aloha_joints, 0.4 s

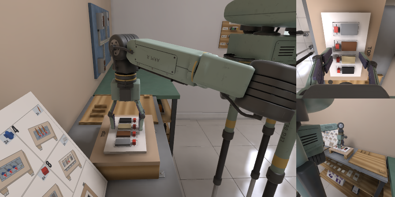R joints -64 104 76 118 71 96 44, 634 15 101, 0 0 -100, 98 -18 0, 76. Torso joints 589. Base. Camera 700 553 405, -23 -90 -37, -97 23 2
[-1.110, 1.808, 1.325, 2.055, 1.243, 1.670, 0.759, 0.64, 0.589, 0.000, 0.000, 0.000]

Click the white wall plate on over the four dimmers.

[-1.108, 1.802, 1.340, 2.063, 1.257, 1.660, 0.754, 0.64, 0.589, 0.000, 0.000, 0.000]
